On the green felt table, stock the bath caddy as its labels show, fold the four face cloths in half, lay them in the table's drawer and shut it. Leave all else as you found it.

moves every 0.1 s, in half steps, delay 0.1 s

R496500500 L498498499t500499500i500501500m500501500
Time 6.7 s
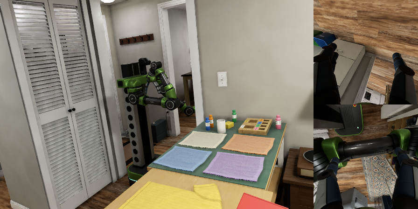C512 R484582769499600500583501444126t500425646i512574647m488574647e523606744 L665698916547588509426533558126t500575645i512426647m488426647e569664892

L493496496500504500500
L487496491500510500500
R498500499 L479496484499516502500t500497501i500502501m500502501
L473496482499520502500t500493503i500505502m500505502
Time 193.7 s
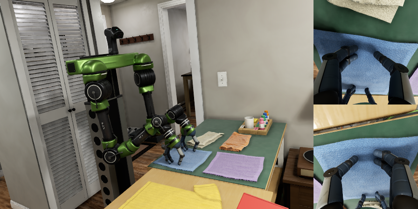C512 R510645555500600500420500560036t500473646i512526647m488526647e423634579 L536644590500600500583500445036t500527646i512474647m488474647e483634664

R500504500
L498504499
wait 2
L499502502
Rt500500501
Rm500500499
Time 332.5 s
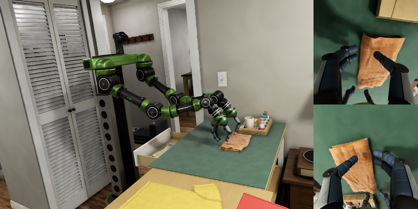C512 R586638595505600496425506566036t500473645i512526646m488526646e489591635 L611637629506600497585493447036t500527645i512474646m488474646e531590699

R505534496 L505534496
R505528496 L505530496
R503520495
L502512496
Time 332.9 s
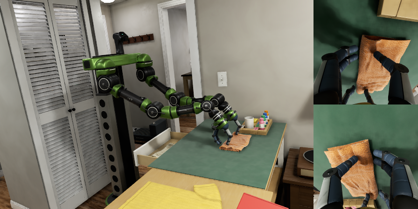C512 R587643594505600496425506566036t500473645i512526646m488526646e489591635 L611642629505600496585494447036t500527645i512474646m488474646e531590699

hold
hold
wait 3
R501506498 L502506496
R501510498 L502510496
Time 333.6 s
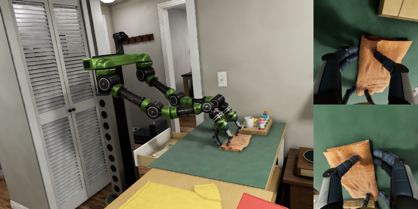C512 R587643594505600496425506566036t500473645i512526646m488526646e489591635 L611643629505600496585493447036t500527645i512474646m488474646e531590699

R501514498 L502510496
hold
R502510496
R502510496
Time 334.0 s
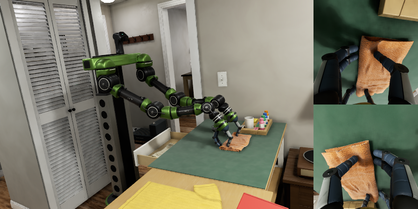C512 R587645594505600496425506566036t500473645i512526646m488526646e489591635 L611644629505600496585494447036t500527645i512474646m488474646e532590699

R500510496 L502506496
R499510497500502500500
L502506496
R501508498 L502506496
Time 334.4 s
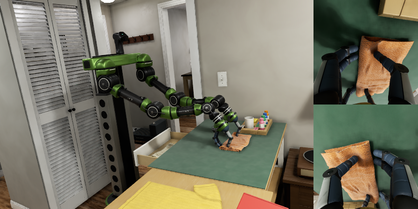C512 R587645594505600495425507566036t500473645i512526646m488526646e489591635 L611644629505600496585493447036t500527645i512474646m488474646e532590699

R501508498500500500500
Rt500500501 L502508496
hold
R499508497
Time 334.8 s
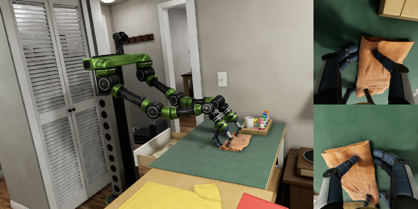C512 R587645594506600495425508566035t500473646i512526646m488526646e489591636 L611645629506600496585493447036t500527645i512474646m488474646e532590699

R499510497 L502506496
hold
Rt500499500 L502508496
Lt500500501
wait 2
R502508496i500501501 L502508496500500500500
hold
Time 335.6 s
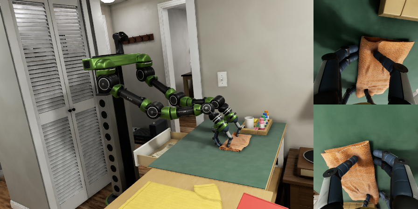C512 R587646594506600495425508566036t500473645i512526646m488526646e489591636 L611645629506600496585493447036t500527646i512474646m488474646e532590699

Lt500501500
hold
Rt500504500i500496500m500497500 Lt500495500i500504500m500503500
Rt500505500i500495500m500496500 Lm500504500
R499510497i500495500 Lt500494499i500504500m500504500
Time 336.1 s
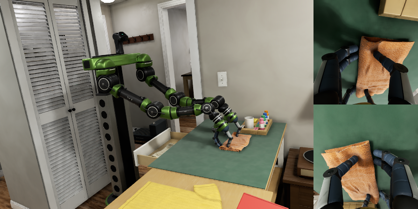C512 R587645594505600495425507566032t500475646i512523647m488524646e490591635 L612645629506600496585493447032t500525646i512476646m488476646e532590699

Rt500505500i500495500m500496501 Lt500494499i500504500m500504500
R498510499t500501500i500495500m500496501 Lt500494499i500504500m500504500
Ri500495500m500495500 Lt500495500i500504500m500504500
Ri500495500m500494500 Lt500495500i500504500m500504500
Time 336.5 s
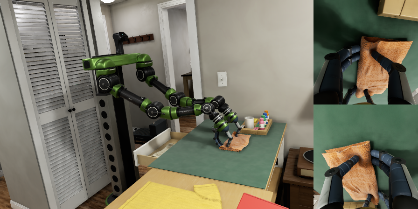C512 R587645594506600495425508566027t500475646i512518647m488520647e489591635 L612645629506600496585493447024t500521645i512480646m488480646e532590699

Ri500495500m500494500 Lt500495500i500504500m500504500
Rt500501500i500494500m500494500 Lt500499499i500504500m500504500
Ri500494500m500494500 Li500505500m500504500
Ri500494500m500494500 L499510497i500505500m500505500
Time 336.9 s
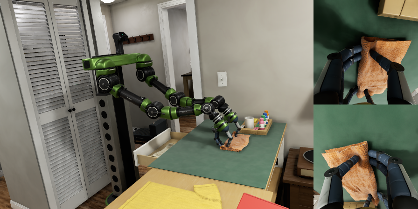C512 R587645594506600495425508566021t500475646i512513647m488514647e489591635 L612645629506600496585493447019t500520646i512484647m488484646e532590699

Ri500494500m500494500 Li500505500m500505500
Ri500494500m500494500 Lt500501500i500505500m500505500
Ri500493499m500493499 L502508496i500506500m500505500
Ri500493499m500493499 Li500506500m500506500
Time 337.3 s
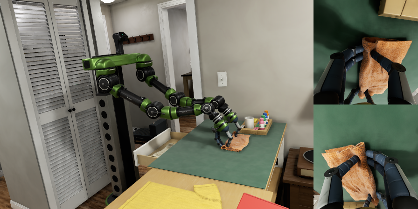C512 R587645594506600495425508566016t500474646i512507647m488508648e489591635 L611645629506600496585493447016t500521645i512488647m488488647e531590699

Ri500494499m500493499 Lt500501500i500506499m500506499
Rt500510497i500494497m500494497 Li500507499m500506499
Rt500518494i500489494m500488494 Li500506500m500506500
Rt500524490i500486491m500485491 Li500505500
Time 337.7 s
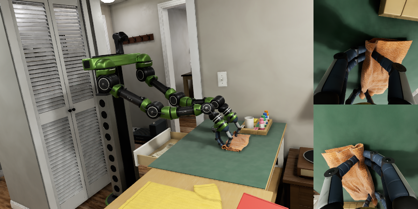C512 R587645594506600495425508566005t500478645i512500646m488500645e489591635 L611645629506600496585493447009t500521645i512496647m488495647e531590699

Rt500521492i500486493 Li500504500m500505500
Rt500518493i500487493m500489494 Lt500494499i500506497m500505497
Lt500485495i500512494m500511494
Lt500479491i500516490m500515491
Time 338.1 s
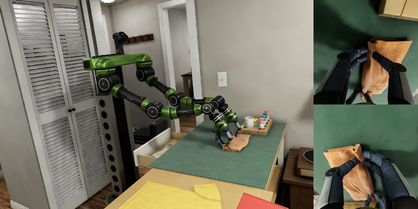C512 R587646594506600495425508566001t500481643i512500645m488499644e489591635 L611645629506600496585493447003t500519644i512499646m488500645e532590699

Li500515492
Lt500482493m500513493
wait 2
R500498496 L502496496
R503486495 L503484495
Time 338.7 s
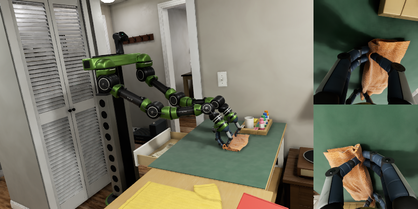C512 R587645594505600495425507566001t500481643i512500645m488499644e489591635 L611645629506600496585493447000t500517643i512500646m488500645e532590699

R504472493 L506470492503500499500
R504462493 L506460492
R502454492 L505452491
R501448494 L502448492
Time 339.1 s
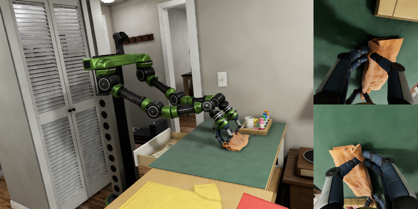C512 R587640593505600495425507566001t500481643i512500645m488499644e490590635 L612639629506600497585493447000t500517643i512500646m488500645e532588698

R499444493 L499442493
R497440494 L497440494
R493436496502500501500 L493436496
R488432496 L490434497
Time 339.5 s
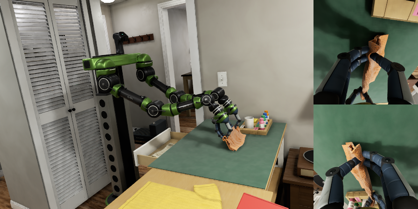C512 R587628593505600496425507566001t500481643i512500645m488499644e491589634 L611626628506600497585493447000t500517643i512500646m488500645e532587697

R479432501 L479432501
R469436504 L469436504500498500500
R452446509499498502500 L452444511
R441456514499496502500 L439456518502496501500
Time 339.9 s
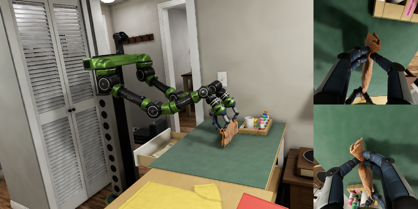C512 R582617594505600496425507566001t500481643i512500645m488499644e489591634 L607617629507600496585493448000t500517643i512500646m488500645e530589697

R428474521 L427472523
R424486526 L420486528501496503500
R418496527502498501500 L416496531
R416502531 L415502533
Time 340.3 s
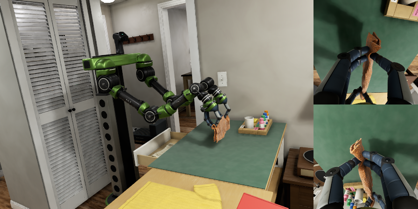C512 R568613599505600495424507564001t500482643i512500645m488499644e482600637 L592612634506600496586493450000t500517643i512500646m488500645e524598700

R415504533502498501500 L413504533502498501500
R415506533 L414506534
R414506534 L414504536
R414506534 L414504536
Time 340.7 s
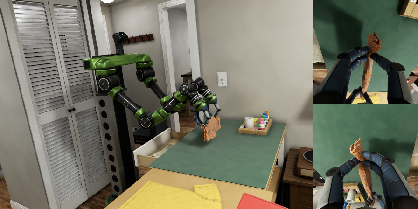C512 R553613605506600496423507564001t500482643i512500645m488499644e473610640 L577612641506600497586493450000t500517643i512500646m488500645e516607704

R414506534501498503500 L414504534
R415506533 L414506534
R416506531 L415506533502498501500
R416506531 L416506531
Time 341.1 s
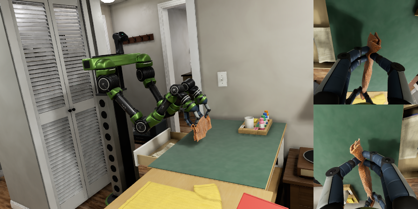C512 R541614610505600496423507563001t500482643i512500645m488499644e465618644 L564613646506600497587493450000t500517643i512500646m488500645e508615708

R418506527 L417506529
R419506525 L418506527501500503500
R422508525501500503500 L421506526
R424508524503500504500 L424508524503498504500
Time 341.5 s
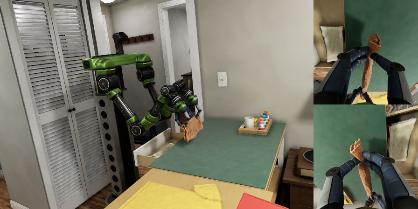C512 R525614616505600496423506563001t500482643i512500645m488499644e456623647 L549613652506600497587493451000t500517643i512500646m488500645e500620712

R427508523 L426508525
R429510524 L429510524
R433512524 L433510524
R438514524 L438514524
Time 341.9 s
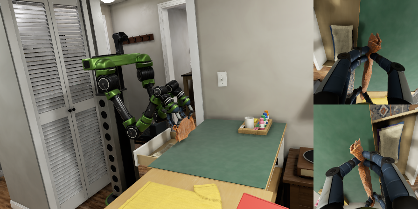C512 R514615620504600497423505563001t500482643i512500645m488499644e448627650 L537614656505600498587494451000t500517643i512500646m488500645e494623716

R443518522 L445518523
R449522521 L449522521
R454524519 L456524520
R460524515 L459524517
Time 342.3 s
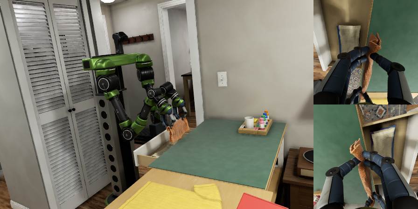C512 R506618624504600497423505563001t500482643i512500645m488499644e439631653 L529617660505600498587494451000t500517643i512500646m488500645e489627721

R466524514 L466522514
R471522512 L471520512
R481516506 L483514507
R490510502 L492510503
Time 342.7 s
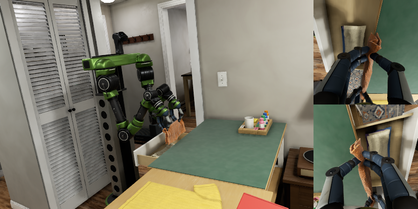C512 R500621627504600497423505563001t500482643i512500645m488499644e432632656 L523620663505600498587495451000t500517643i512500646m488500645e485629725

hold
hold
hold
hold
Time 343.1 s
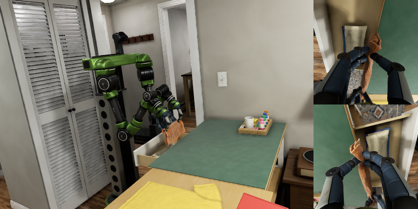C512 R500621627504600497423505563001t500482643i512500645m488499644e432632656 L523620663505600498587495451000t500517643i512500646m488500645e485629726

hold
L499502497
hold
hold
